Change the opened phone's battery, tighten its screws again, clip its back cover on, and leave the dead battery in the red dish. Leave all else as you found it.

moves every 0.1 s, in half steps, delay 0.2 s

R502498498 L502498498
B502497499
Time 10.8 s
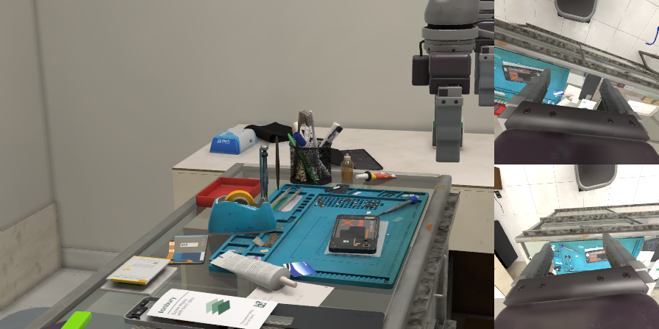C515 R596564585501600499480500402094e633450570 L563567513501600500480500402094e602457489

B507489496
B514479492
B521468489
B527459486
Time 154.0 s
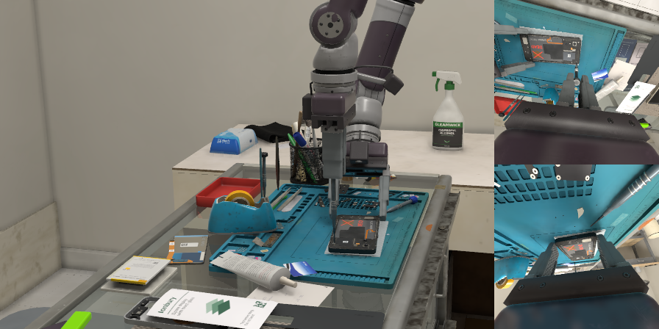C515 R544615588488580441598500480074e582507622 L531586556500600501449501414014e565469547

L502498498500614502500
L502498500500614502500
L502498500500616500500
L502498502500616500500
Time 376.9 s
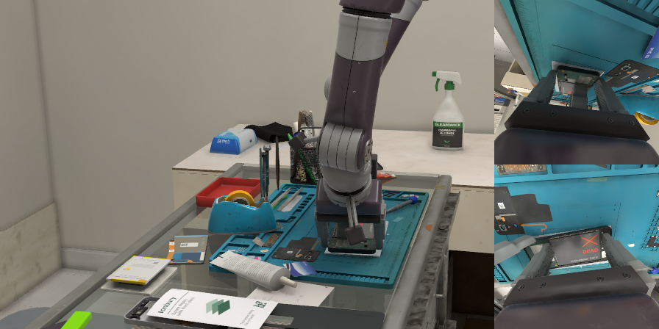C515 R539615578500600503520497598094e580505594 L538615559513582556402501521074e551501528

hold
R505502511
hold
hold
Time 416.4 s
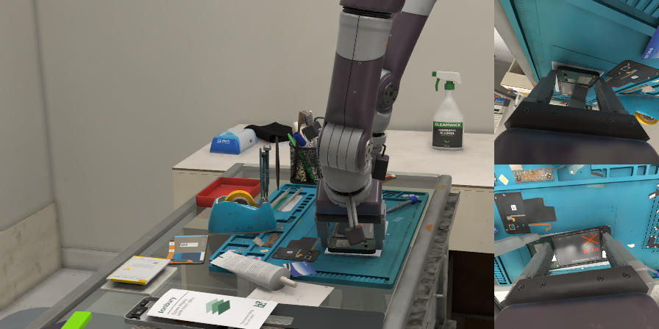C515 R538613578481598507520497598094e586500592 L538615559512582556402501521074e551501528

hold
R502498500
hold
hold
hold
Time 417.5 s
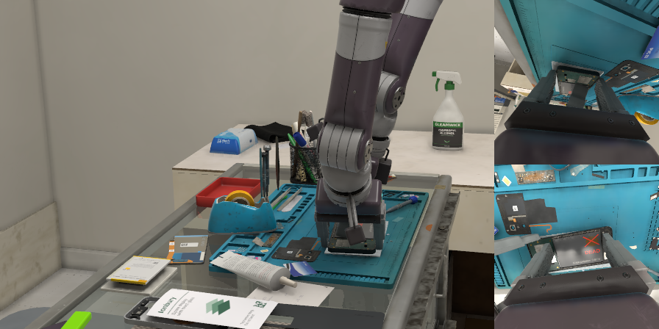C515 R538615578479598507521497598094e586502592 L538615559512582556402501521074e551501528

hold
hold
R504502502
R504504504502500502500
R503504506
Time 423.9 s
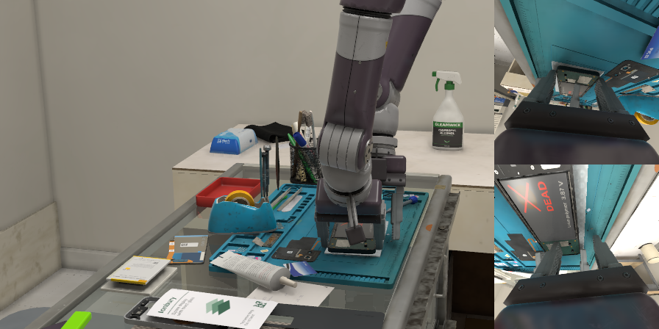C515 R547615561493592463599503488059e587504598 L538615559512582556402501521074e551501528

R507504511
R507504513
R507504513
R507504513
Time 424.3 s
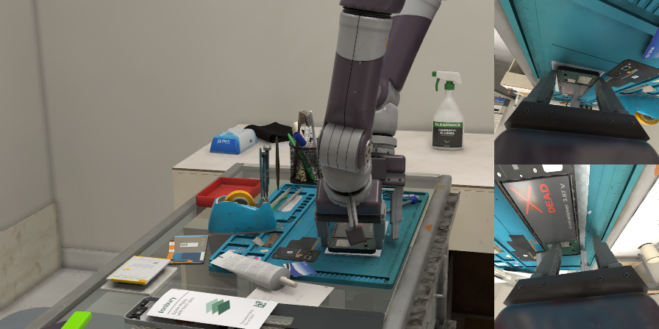C515 R547615562493592462599503489060e587505599 L538615559512582557402501521074e551501528

R506504515
hold
hold
hold
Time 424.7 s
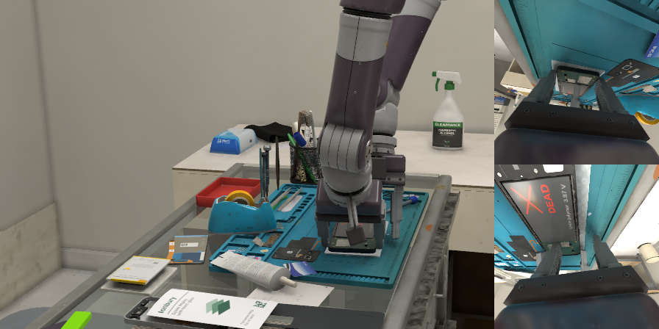C515 R547615563493592461599503490060e587505600 L538615560512581557402501520074e551501528

hold
R507502513
hold
R509502513
hold
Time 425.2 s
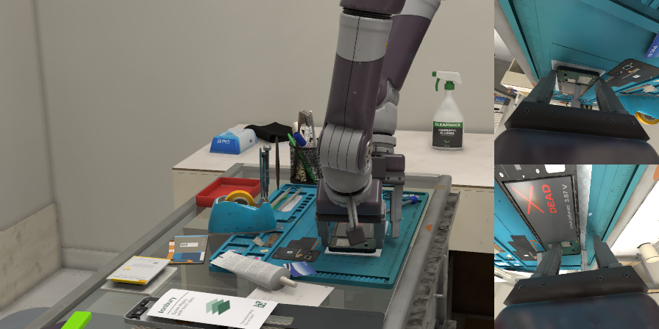C515 R547614563493592461599503489060e587504600 L538615560513581557402501521074e551501528

hold
hold
R503490506504498498500
R503478510506494501534
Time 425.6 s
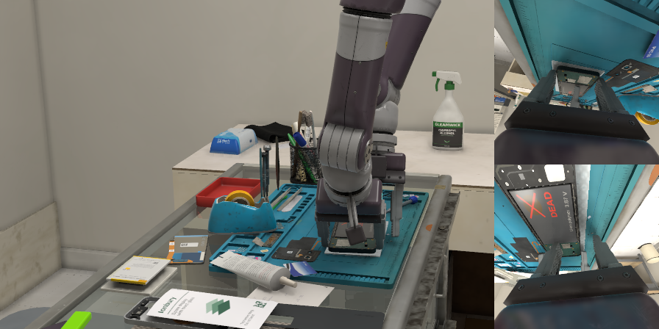C515 R547615564493592462599503489060e587504600 L538615559512582557402501521074e551501528

R494476521514480503500
R490484533523466506500
R486490539527454509500
R486494539529446509500
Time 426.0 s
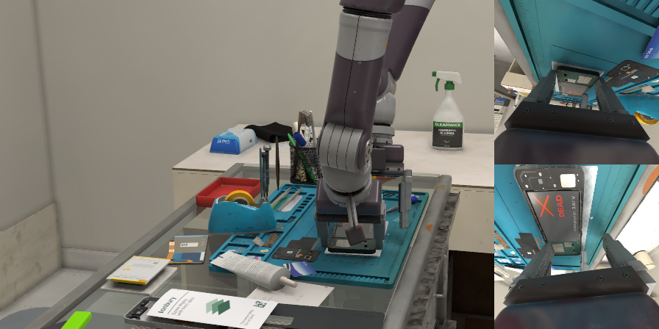C515 R546611568495595470600506503094e586499600 L538615559512582556402501521074e551501528

R487496531527436511500
R488498521523428510500
R490502515519424508500
R491502513517420506500
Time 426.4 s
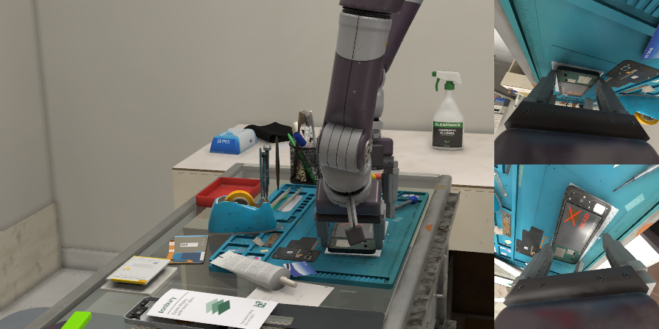C515 R543610574498599486588508547094e584499598 L538615559512582556402501521074e551501528

R489502511518420504500
R491502511516422502500
R491502509514432499500
R495504508510446499500
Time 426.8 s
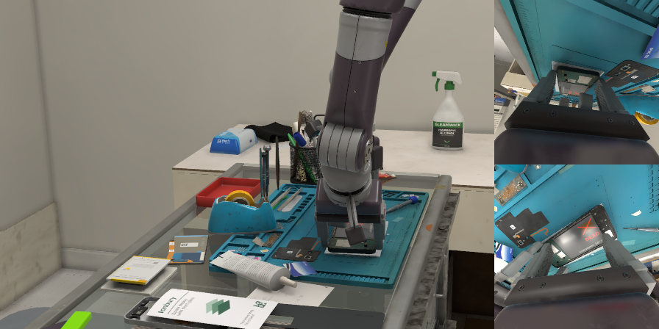C515 R540611577500600498547502588094e582502596 L538615559512582556402501521074e551501528

R498510504506466501500
R500516502502484500500
R502512502
hold
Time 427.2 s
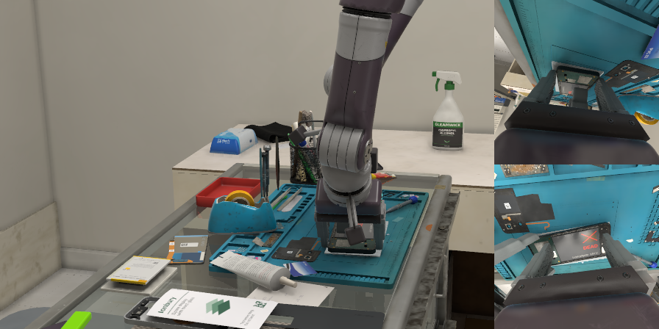C515 R539614577501600503521497598094e581505594 L538615559512582556402501521074e551501528

hold
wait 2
R502502500
R502504500
R504504500
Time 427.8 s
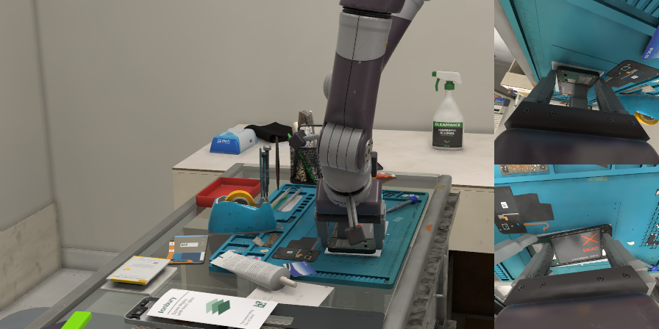C515 R539614578501600503521497598094e581506594 L538615559512582556402501521074e551501528

R504502502
R504502502
R502502502
hold
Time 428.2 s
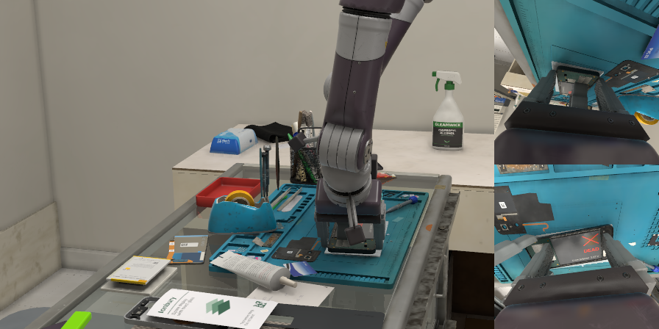C515 R539615578501600503521497598094e581506594 L538615559512582556402501521074e551501528

hold
R504502502502500500500
R504502504
R503504506
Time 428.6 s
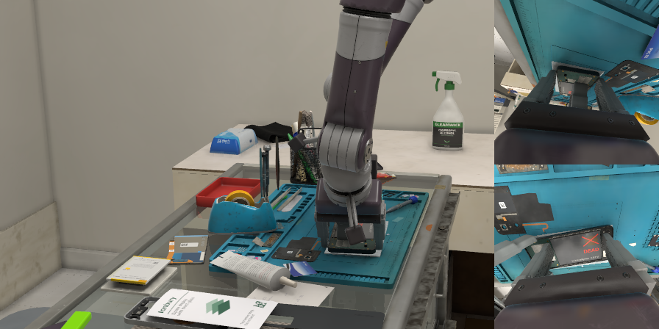C515 R539615578501600503520497598094e581506594 L538615559512582556402501521074e551501528

R505504511
R505504513502500500500
R507504513
R507502513
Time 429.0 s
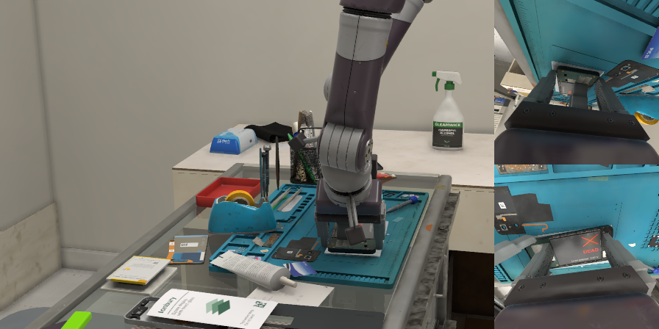C515 R539616578500600502520498598094e581506595 L538615559512582556402501521074e551501528

hold
R507502511
R507502513
hold
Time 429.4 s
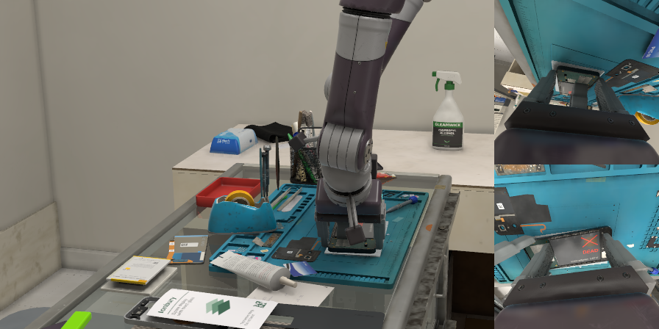C515 R539616579500600502520498598094e581506595 L538615560513582557402501521074e551501528

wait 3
R505502507
R506502505502500498500
R506504505
R506502505502500500500
R506502503
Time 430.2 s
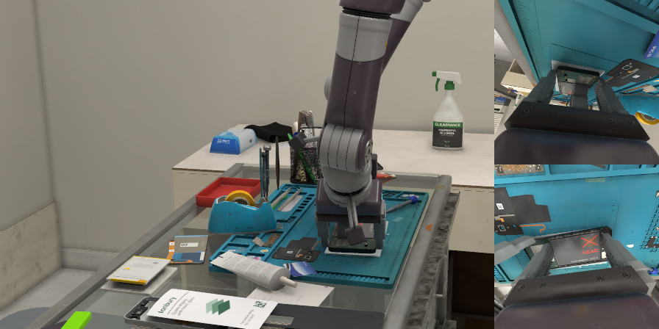C515 R539616579501600501520498598094e581506595 L538615560513581557402501521074e551501528

hold
hold
hold
R506500505
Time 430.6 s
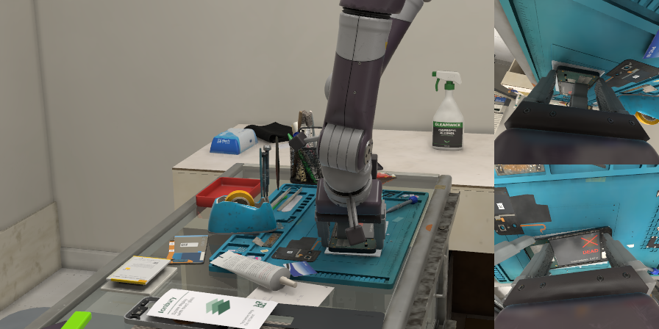C515 R539616579500600502520498598094e581506595 L538615559513581557402501521074e551501528

hold
R506498505
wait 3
R503498506
hold
hold
R504498502
hold
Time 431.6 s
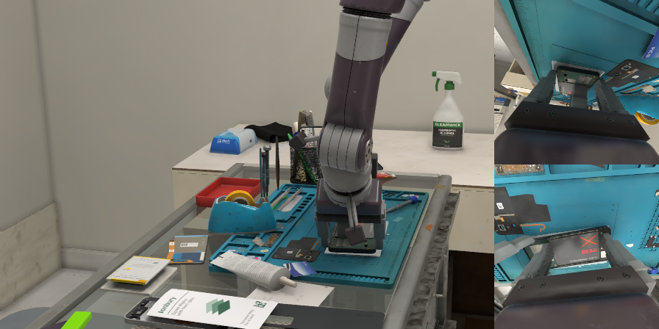C515 R539615579500600502520498598094e581505595 L538615559513582556402501521074e551501528

hold
R504484500500506500500
R506472499498518500466
R509476493492544501500
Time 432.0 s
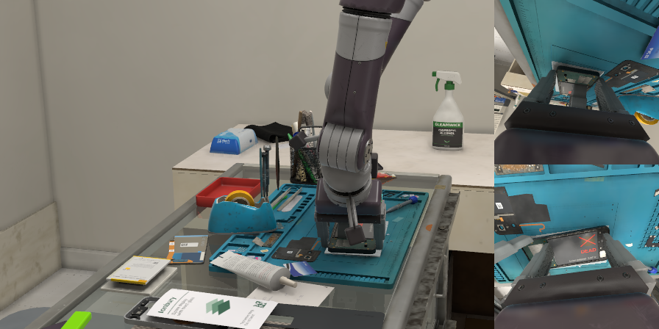C515 R539614579501600502522498598094e581505595 L538615559512582556402501521074e551501528

R513488489488570501500
R513492487484586500500
R514494485482590498500
R514494483483590494500
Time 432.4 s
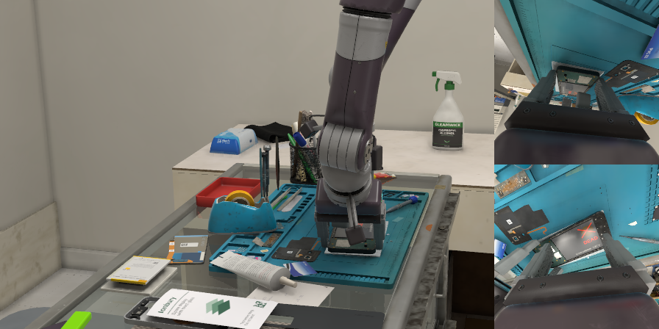C515 R541611577499600495562505578067e583500597 L538615559512582556402501521074e551501528

R516494480481588492500
R519498468477580490500
R519500456473572489500
R519502452471558491500
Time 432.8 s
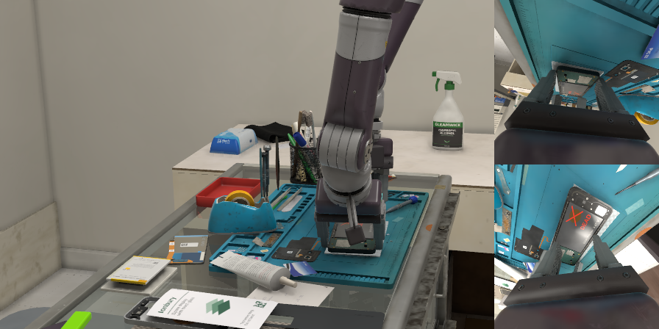C515 R544610572497598482596508525060e584498598 L538615559512582556402501521074e551501528

R517502454475544493500
R512510465483526494500
R504516476490512497500
R501512488
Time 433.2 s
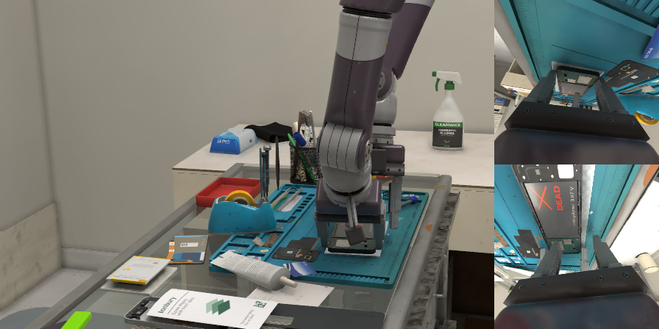C515 R547612562494595468599503490060e587500597 L538615559512582556402501521074e551501528

R500502496498500500500
hold
R504498500
hold
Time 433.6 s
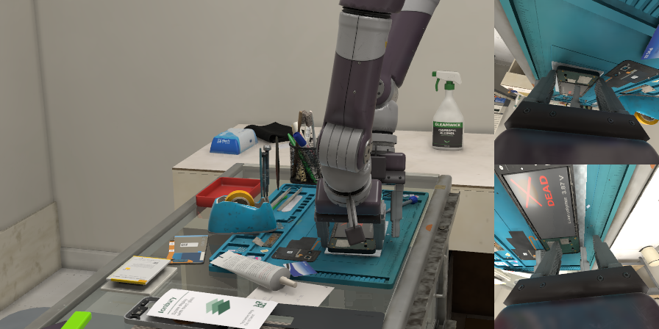C515 R546614561494594466599502488060e586502596 L538615559512582556402501521074e551501528

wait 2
R502502504
R502504504500502500500
R504506504
R502504502
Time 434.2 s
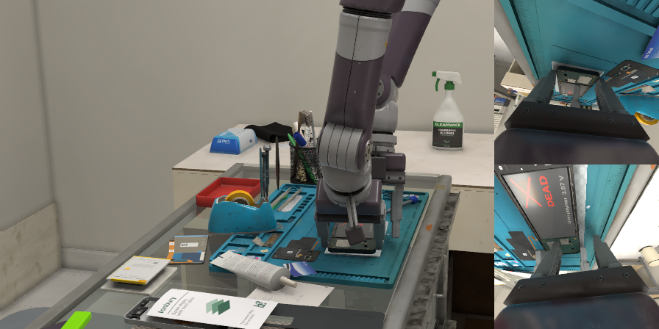C515 R546614561494594466599502488060e586503596 L538615559512582556402501521074e551501528

R502502500
R502502500
hold
hold
R504502502
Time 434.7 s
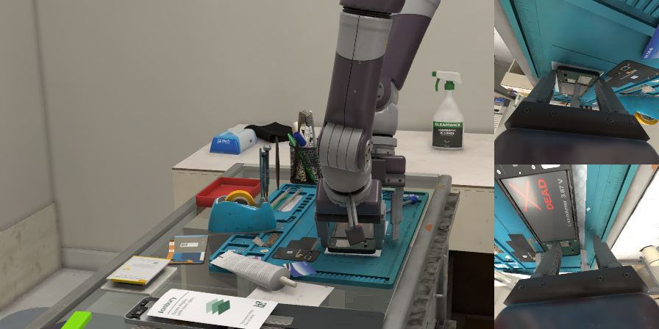C515 R546615561493594467599502487059e586503596 L538615559512582556402501521074e551501528

R504502504
R503502506
R505502509500500500500
R505502509
R503502506
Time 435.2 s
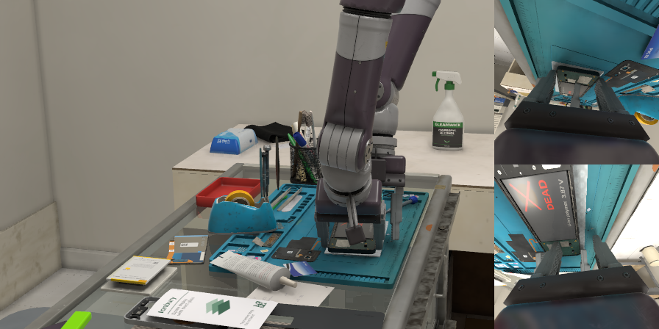C515 R547615562493594466599503488060e586503597 L538615559512582556402501521074e551501528

R505502507
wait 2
R505502507
R505500507
R505500507
R503498506
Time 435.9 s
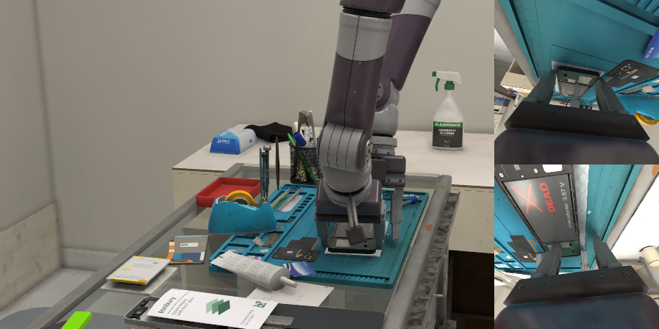C515 R547615562493594466599503488060e586504597 L538615559512582556402501521074e551501528

hold
R506498505
hold
hold
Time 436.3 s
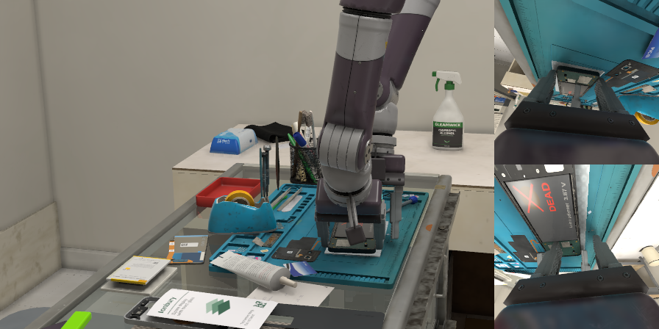C515 R546615562493594466599503488060e586503597 L538615559512582556402501521074e551501528

hold
R504486504
R503472512498500500534 L502498500498500500520
R498468536490502501500 L502498500
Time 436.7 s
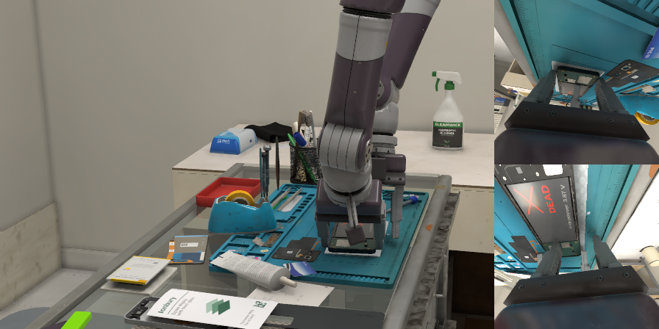C515 R547614563493594466599502488060e587502598 L538615559512582556402501521074e551501528

R497474564480506502500 L502496500
R495476586474506501500 L500480496
R496478594472506501500 L499462490498498500500
R497482588474506501500 L499448488492490495500
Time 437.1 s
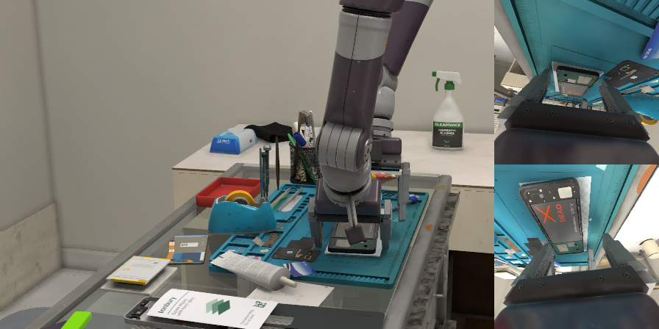C515 R546608574491589455599502484094e589500609 L538613558513582556402501521094e551500528

R496486576478506502500 L497442490485478488460
R499498552486504501500 L496446498476464483460
R501510528492502499500 L497456508470456481460
R503510510 L497458514466450480500
